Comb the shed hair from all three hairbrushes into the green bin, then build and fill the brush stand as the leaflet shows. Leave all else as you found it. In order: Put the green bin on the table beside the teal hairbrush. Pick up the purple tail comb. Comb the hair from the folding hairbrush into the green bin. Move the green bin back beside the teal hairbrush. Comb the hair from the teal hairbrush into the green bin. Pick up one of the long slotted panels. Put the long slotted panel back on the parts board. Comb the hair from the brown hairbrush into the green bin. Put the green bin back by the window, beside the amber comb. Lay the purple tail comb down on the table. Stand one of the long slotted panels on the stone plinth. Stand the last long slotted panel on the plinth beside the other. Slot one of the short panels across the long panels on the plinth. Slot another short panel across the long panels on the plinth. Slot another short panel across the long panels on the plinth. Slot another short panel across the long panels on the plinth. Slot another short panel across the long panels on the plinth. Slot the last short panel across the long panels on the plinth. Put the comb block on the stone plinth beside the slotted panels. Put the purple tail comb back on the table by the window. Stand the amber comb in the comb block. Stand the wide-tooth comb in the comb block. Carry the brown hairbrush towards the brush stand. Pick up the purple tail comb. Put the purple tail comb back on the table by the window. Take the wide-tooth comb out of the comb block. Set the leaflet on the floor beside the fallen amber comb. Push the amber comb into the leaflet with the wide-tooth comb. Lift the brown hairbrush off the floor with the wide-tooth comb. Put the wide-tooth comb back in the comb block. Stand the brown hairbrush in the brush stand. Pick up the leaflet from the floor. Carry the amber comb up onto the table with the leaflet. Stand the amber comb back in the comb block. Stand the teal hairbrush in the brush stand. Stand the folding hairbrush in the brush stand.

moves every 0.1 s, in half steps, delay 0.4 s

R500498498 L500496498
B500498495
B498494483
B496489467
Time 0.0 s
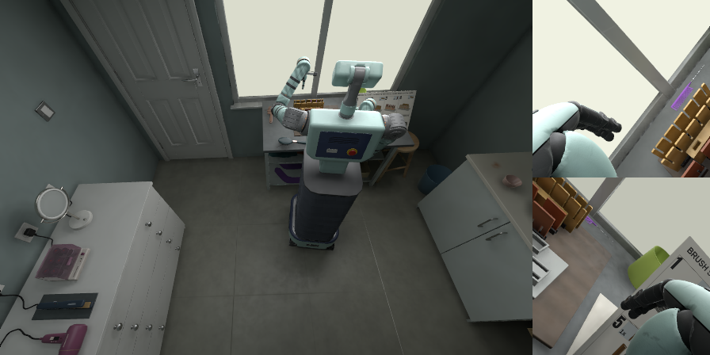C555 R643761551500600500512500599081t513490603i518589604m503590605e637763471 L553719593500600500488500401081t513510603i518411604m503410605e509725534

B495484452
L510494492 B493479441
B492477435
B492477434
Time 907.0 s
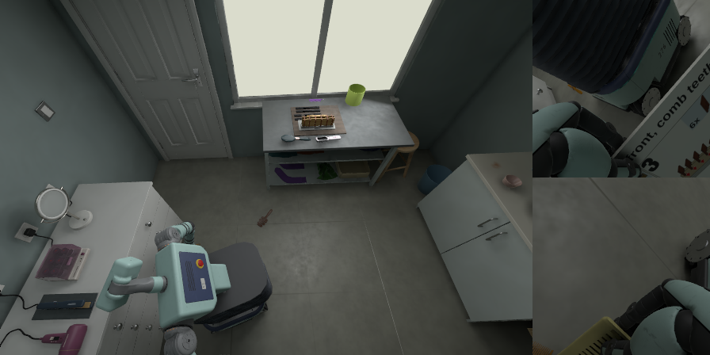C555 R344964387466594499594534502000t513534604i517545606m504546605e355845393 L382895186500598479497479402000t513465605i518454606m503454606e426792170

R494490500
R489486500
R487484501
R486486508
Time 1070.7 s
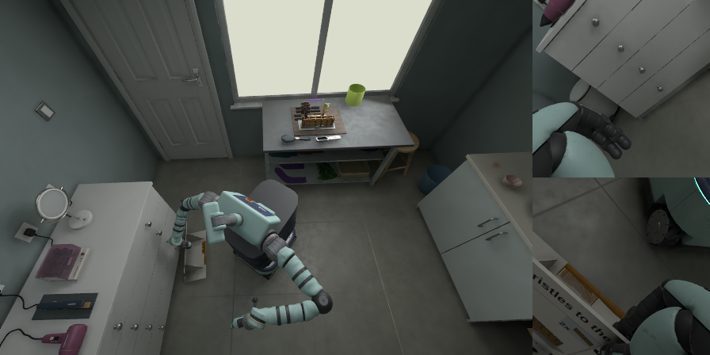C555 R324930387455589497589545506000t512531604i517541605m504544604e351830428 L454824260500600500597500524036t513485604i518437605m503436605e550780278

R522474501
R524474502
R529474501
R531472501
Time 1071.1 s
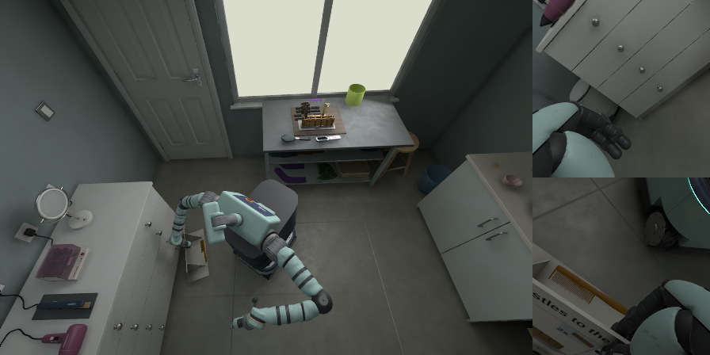C555 R325927387454589497589546506000t512531604i517541605m504544604e349827431 L454824260500600500597500524036t513485604i518437605m503436605e550780278

R533472502
R533474502t504515495m500498500
R531474501
R529474501
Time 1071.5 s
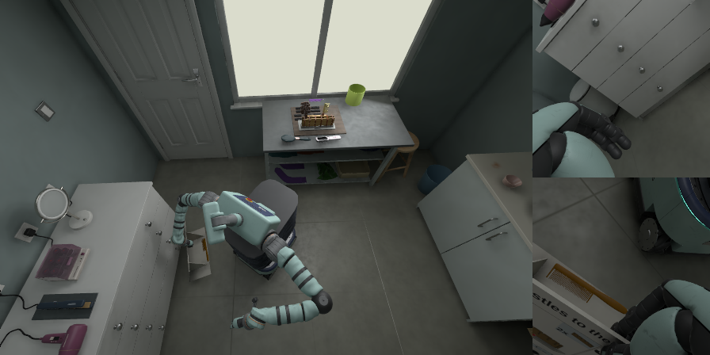C555 R331922387454589497589546506000t512531604i517541605m504544604e348823435 L454824260500600500597500524036t513485604i518437605m503436605e550780278

R527476500
R522482501
R514486501
R506490501
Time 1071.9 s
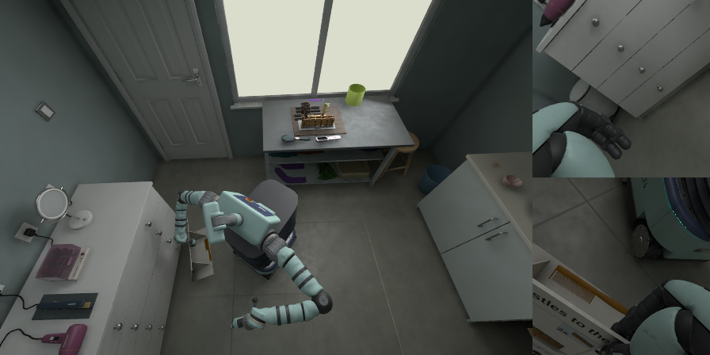C555 R337917387454589497589546506000t512531605i517541605m504544604e348820439 L454824260500600500597500524036t513485604i518437605m503436605e550780278

hold
R502496500
hold
hold
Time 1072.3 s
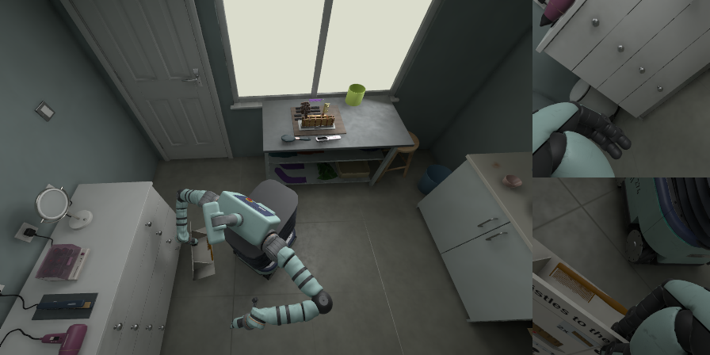C555 R342913387454589497589546506000t512531605i517541605m504544604e347818440 L454824260500600500597500524036t513485604i518437605m503436605e550780278

R500490500 L504492501
R500482500e504492499 L503484503e498486500
R500476500e507484497 L503476503498500500500e498476501
R500470500498500501500e508476494 L505468503e497474503
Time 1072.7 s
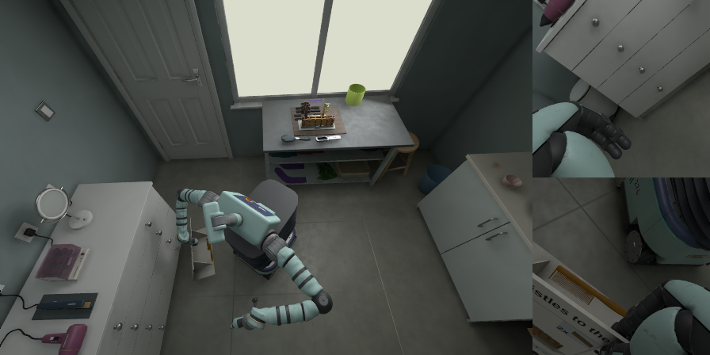C555 R342913387455589497589545506000t512531605i517541605m504544604e347817440 L454824260500600500597500524036t513485604i518437605m503436605e550780278

R500466498e508472494 L504466501500500502500e497478503
R500460498e510466494 L504460501e499476504
R502456500e512462494 L504456501e497474505
R500448500e511456496 L504450501e495470505
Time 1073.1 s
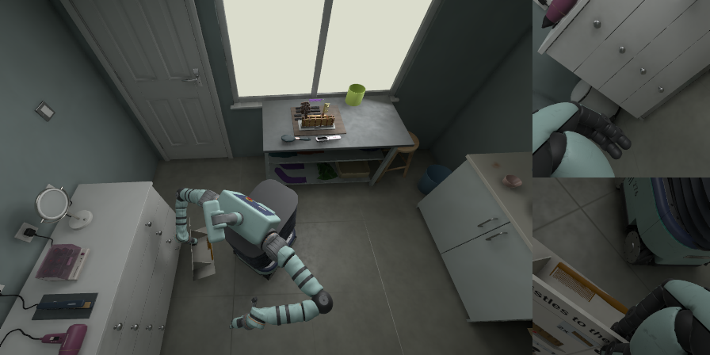C555 R342910387455589497589546506000t512531605i517541605m504544604e348815441 L454821260500600500597500524036t513485604i518437605m503436605e550776278

R500442502t504516494i500494497m500498499e509452498 L503444503498500500500e495466505
R502444500e509454498 L502446502e495466505
R502452500e511460496 L502454500e495470505
R502458500e513464495 L502460500e495474505
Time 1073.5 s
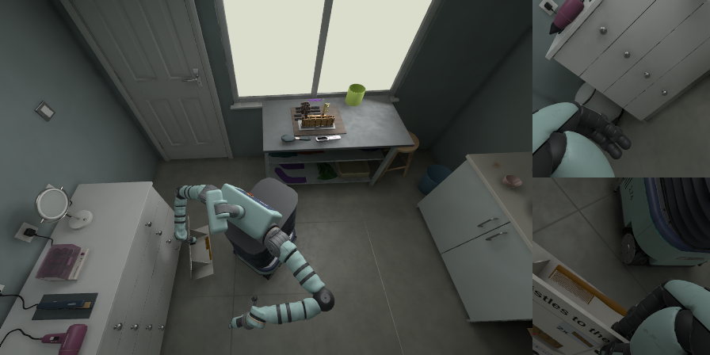C555 R342902387454589496589546506000t512531605i517541605m504544604e350807440 L454812260499600500597501524036t513485604i518437605m503436605e550768280

R502458500e513462494 L502460500e495472507
R500456500e513460494 L502456502e495468507
R500454500e513460494 L502454502e495466507
R502456502e513462494 L502458500e495468507
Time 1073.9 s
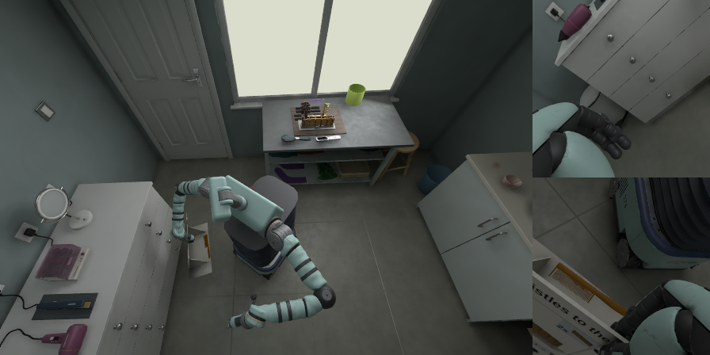C555 R341891387454589496589546506000t513531605i518541605m504544604e352797440 L455801260500600499597501524036t513485604i518437605m503436605e549760281

R502456502e513462496 L502460502e495468507
R502456500e513462494 L502460500e495468507
R502458500e514462492 L502460500e494466509
R502454500e513460494 L502456502e495464507
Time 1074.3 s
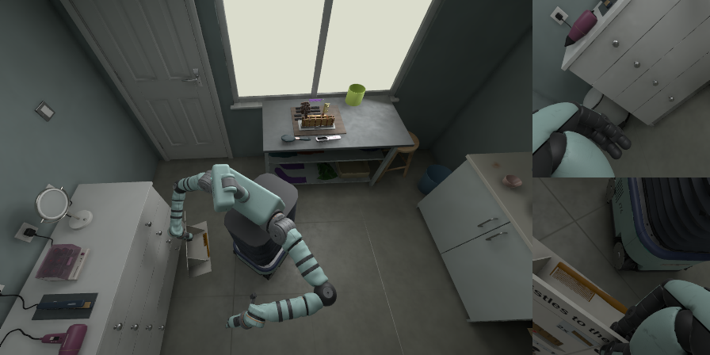C555 R341882386454589496589546506000t513531605i518541605m504544604e355788439 L455792260500600499597501524036t513485604i518437605m503436605e549752283

R502454502e513462496 L502456502e493464507
R502458500e513464494 L502458502e493466507
R502458500e511462494 L502460500e493466507
R502460500e513464492 L502464500e493468507
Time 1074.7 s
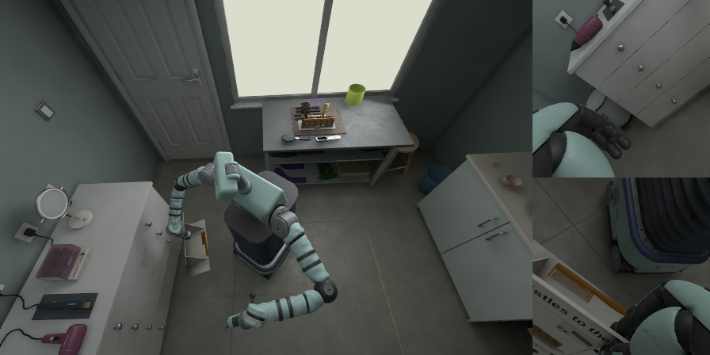C555 R341874387454589496589546506000t513531605i518541605m504544604e358779439 L455784260500600499597501524036t513485604i518437605m503436605e548744285

R502458502e513462494 L502460500e493464507
R502456502e511460494 L502456502e493462507
R502456500e511462494 L502458502e493464507
R502456500e511464494 L502460502e493464507
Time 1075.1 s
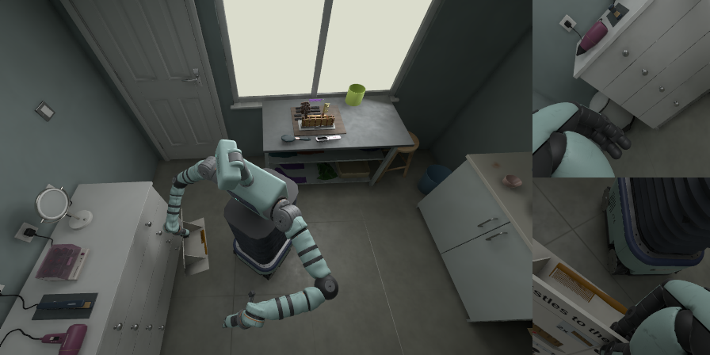C555 R341865387454589496589546506000t513531605i518541605m504544604e360771438 L455775260500600499597501524036t513485604i518437605m503436605e548736287

R502458502e511464494 L500460500e493464507
R502458502e511464494 L502460500e493464507
R502458502e511464494 L502460500500500500500e495464507
R504456503e511462494 L502458502e493462505
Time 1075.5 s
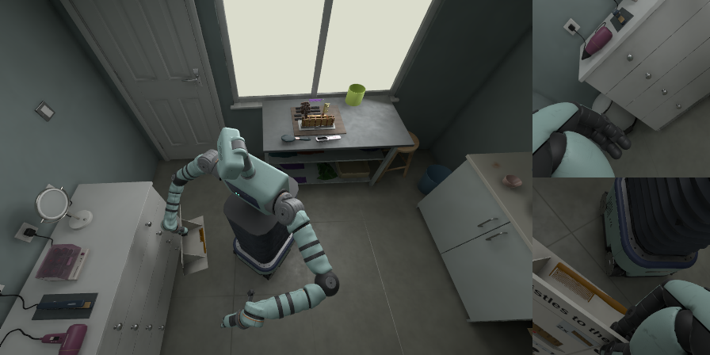C555 R341857387454589496589546506000t513531605i518541605m504544604e363762437 L455767260500600499597501524036t513485604i518437605m503436605e547727289

R502454500e509460493 L502456502e493460505
R502456500t505516494e509462491 L502458502e493462505
R502456500e511462492 L502458502e493462505
R502456502e511462492 L502458500e493460505
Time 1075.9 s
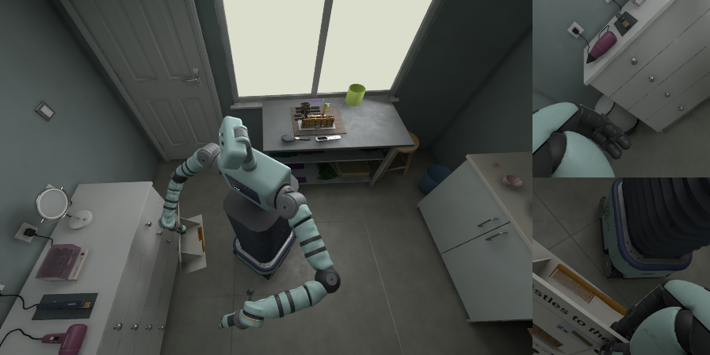C555 R341848387454589496589546506000t513531605i518541605m504544604e365754436 L455758260500600499597501524036t513485604i518437605m503436605e546719290

R502454502e509460493 L502456500e493458505
R504454501e509462493 L502458502500500500500e493460505
R502456502e509462491 L502458502e493462505
R502456502502500500500e509460491 L502458500e493460505
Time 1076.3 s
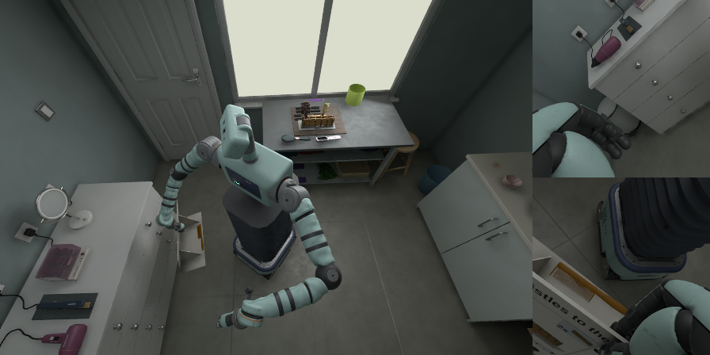C555 R342839387454589496589546506000t513531605i518541605m504544604e367746435 L454750260500600499597501524036t513485604i518437605m503436605e545710292

R502454500e509460493 L502458500e493458503
R502454500e507462495 L502458502500500500500e493460503
R502458502e509464495 L502460502e493464503
R502458502e509464493 L502460502e493462503
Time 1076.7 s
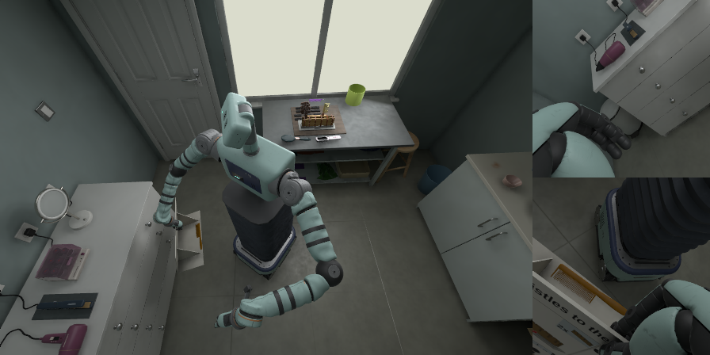C555 R342831387454589496589546506000t513531605i518541605m504544604e370737434 L454741260500600499597500523036t513485604i518437605m503436605e545701293

R504460503e509462491 L502462502500500500500e495462503
R504464503e512464486 L502466500e493464503
R502470500500500500500e513470484 L502472500e495470503
R502476500e508478489 L502478502e496478501
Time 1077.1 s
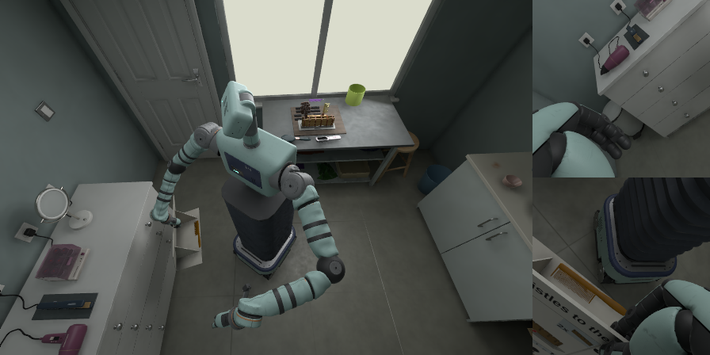C555 R342822387454589497589546506000t513531605i518541605m504544604e371729433 L454732260500600500597500524036t513485604i518437605m503436605e544692294

R502484500e505490495 L502486502e496488499
R502490500
hold
hold
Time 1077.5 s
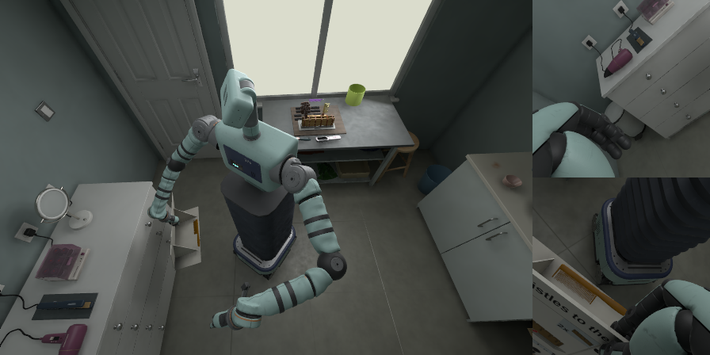C555 R342815387455589497589545506000t513531605i518541605m504544604e374721431 L454725260500600500597500524036t513485604i518437605m503436605e543684295

hold
hold
R503486496
R504480486500502500500t503516494m500497498
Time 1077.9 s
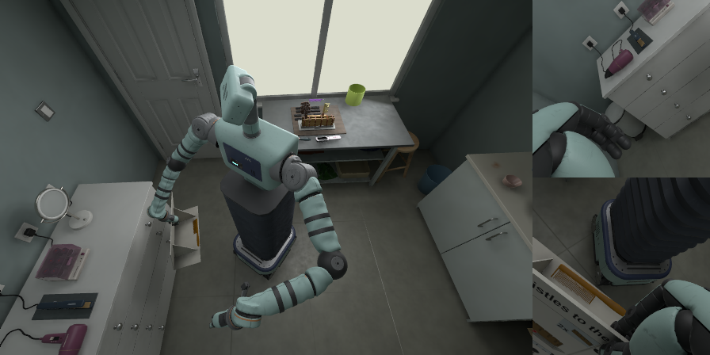C555 R342814387455589497589545506000t513531605i518541605m504544604e375720431 L454724260500600500597500524036t513485604i518437605m503436605e543682295

R508470477500504500500
R510460465500504500500
R511450457500506500500
R514444452500508500500
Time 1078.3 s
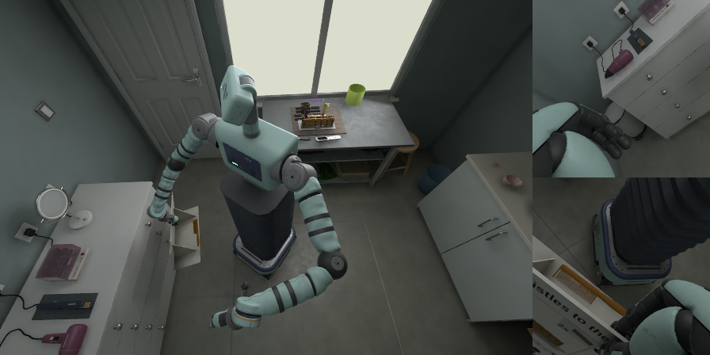C555 R342813387455589497589545506000t513531605i518541605m504544604e374719431 L454724260500600500597500524036t513485604i518437605m503436605e543682295

R514440450500508500500
R512440447500508500500
R512442449500506500500
R514442450500506500500
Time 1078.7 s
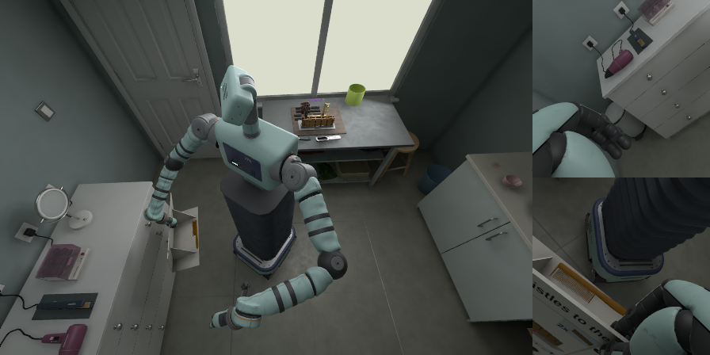C555 R344806380455589499589545503000t513532605i518541605m503544604e372717430 L454724260500600500597500524036t513485604i518437605m503436605e543682295

R514442448500508500500
R512442447500508500500
R514442450500508500500
R514442452500508500500
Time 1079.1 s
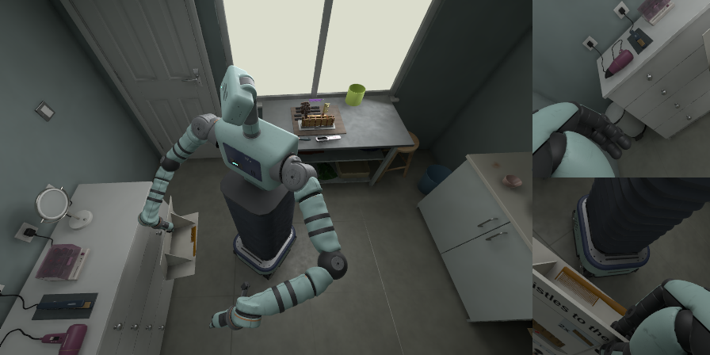C555 R346794368455589501589545498000t513532605i518542605m503544604e370714426 L454724260500600500597500524036t513485604i518437605m503436605e543682295

R514442452500508500500
R514440452500508500500
R515438454498510500500
R515436458498514502500
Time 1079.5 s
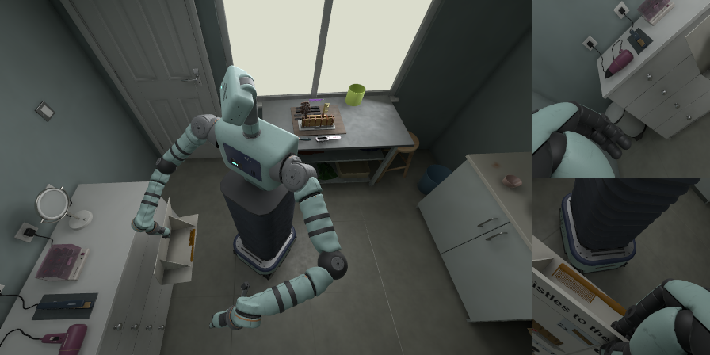C555 R349782356455589504589545493000t513532605i518542605m503544604e368710419 L454724260500600500597500524036t513485604i518437605m503436605e544682295

R516432462500516500500
R517430466500518500500
R519430469500520500500
R521430469500520500500
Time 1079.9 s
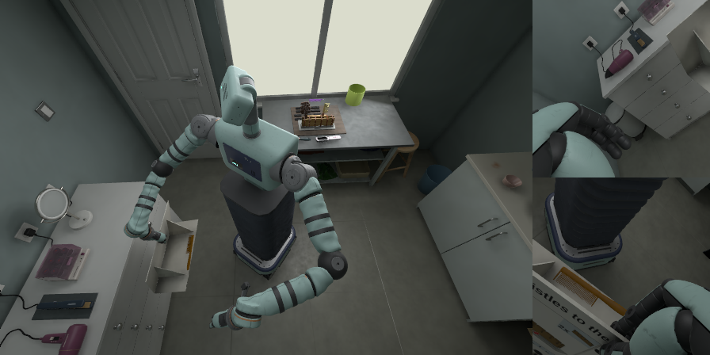C555 R352770346455589507588545487000t513532605i518542605m503544604e367705412 L454724260500600500597500524036t513485604i518437605m503436605e544682295

R519430469500520500500
R519430469500520500500
R519430469500520500500
R519430469500520500500
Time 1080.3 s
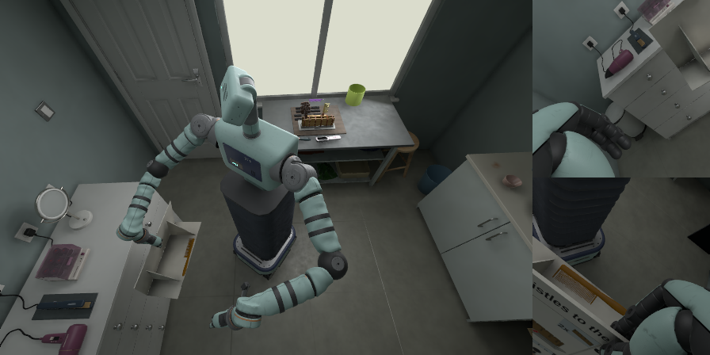C555 R356755338456589513585545475000t513532605i518542605m503544604e366699406 L454724260500600500597500524036t513485604i518437605m503436605e544682295

R519430469500520500500
R519430471500520500500
R519430471500520500500
R519430471500520500500
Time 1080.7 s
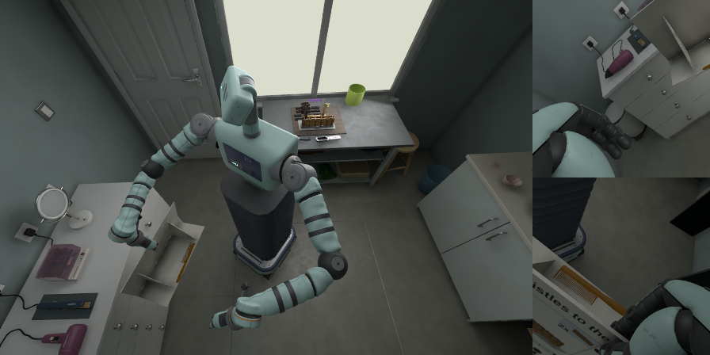C555 R359743331459589519581545464000t513532605i518542605m503544604e365691400 L454724260500600500597500524036t513485604i518437605m503436605e544682295

R518436475498518500500
R516446478498514500500
R510460485500510500500
R505474493500508502500
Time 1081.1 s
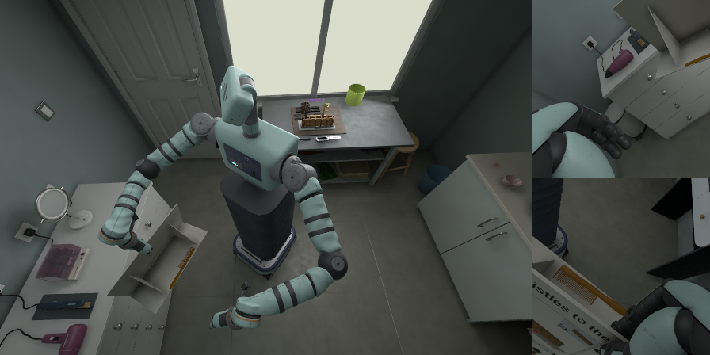C555 R363728324462589525575546452000t513532605i518542605m503544604e366682393 L454724260500600500597500524036t513485604i518437605m503436605e544682295

R502486498
hold
hold
hold
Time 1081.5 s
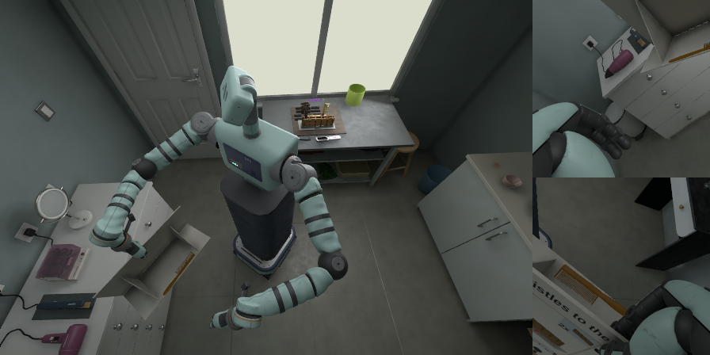C555 R367715318466589530568545442000t513532605i518542605m503544604e368675388 L455724260500600500597500524036t513485604i518437605m503436605e544682295

hold
hold
R501496506
Ri498492497m500498500
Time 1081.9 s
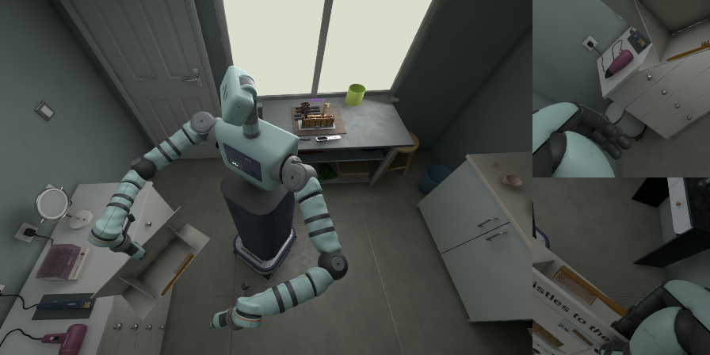C555 R367714317466589530567546441000t513532605i518542605m503544604e368674388 L455724260500600500597500524036t513485604i518437605m503436605e544682295

hold
hold
E508499
E532497
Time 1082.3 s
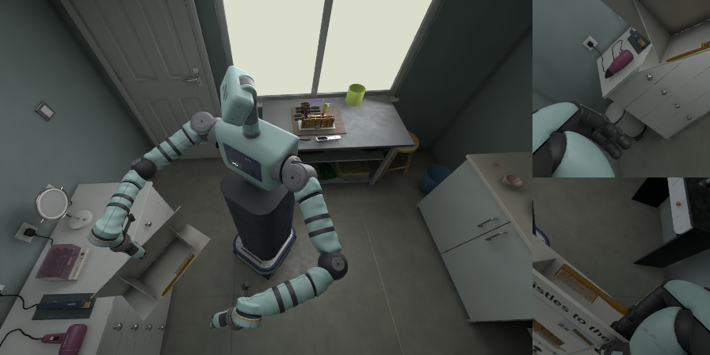C555 R367714317466589530567546441000t513532605i518542605m503544604e368675388 L455724260500600500597500524036t513485604i518437605m503436605e544682295

E564495
E593492
E607491
Ri500492497m501497499 E601491
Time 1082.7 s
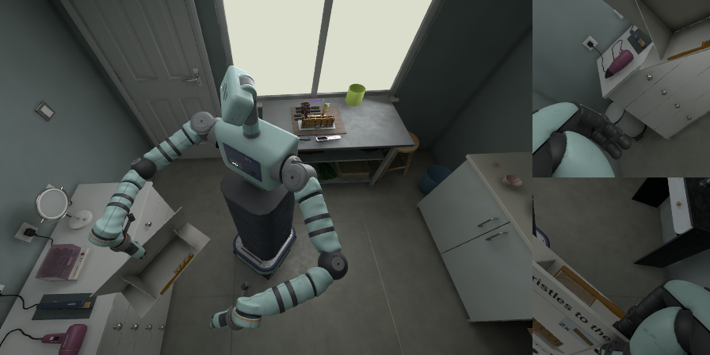C555 R367714318466589530567546441000t513532605i517542605m503544605e368675388 L455724260500600500597500524036t513485604i518437605m503436605e544682295

E576494
hold
hold
hold
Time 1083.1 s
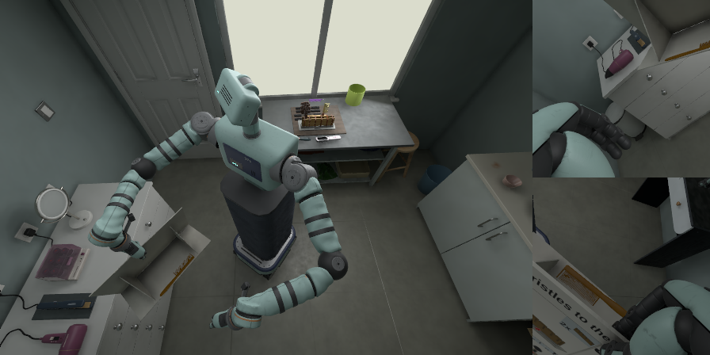C555 R367714317466589530567546441000t513532605i517542605m503544605e368675388 L455724260500600500597500524036t513485604i518437605m503436605e544682295

hold
hold
hold
hold
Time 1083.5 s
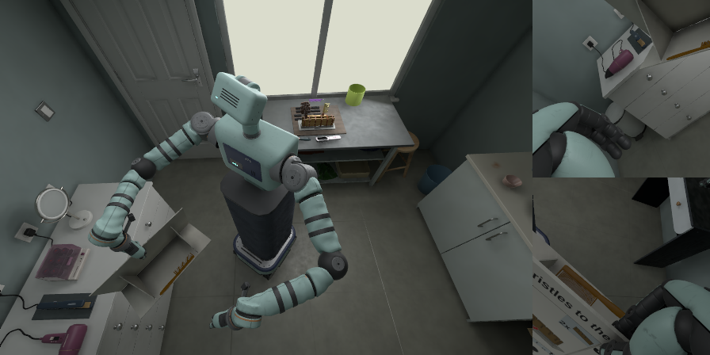C555 R367714317466589530567546441000t513532605i518542606m504544605e368675388 L455724260500600500597500524036t513485604i518437605m503436605e544682295

B500501500
B498505498
B495510496
R506492503500500500500 B493515495
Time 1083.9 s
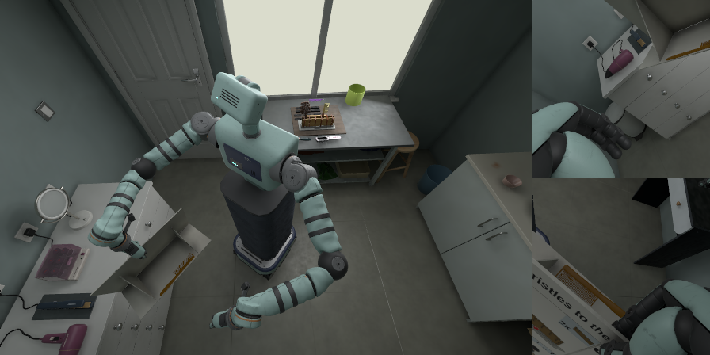C555 R367714317466589530567546441000t513532605i518542606m504544605e368675388 L455724260500600500597500524036t513485604i518437605m503436605e544682295

B491521493
B488527491
B486532489
B484536487
